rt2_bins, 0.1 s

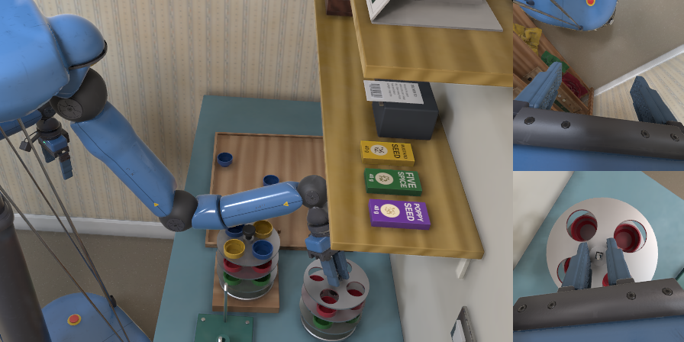R 411 -690 1008, -3 -50 -87, -100 4 1, 24. L 181 207 906, 1 0 -100, 0 100 0, 94. Base. Camera -373 -1149 2085, 55 52 -65, 71 -70 5

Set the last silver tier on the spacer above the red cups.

0 128 128 128 128 128 128 161 128 128 128 128 128 128 0 128 128 128
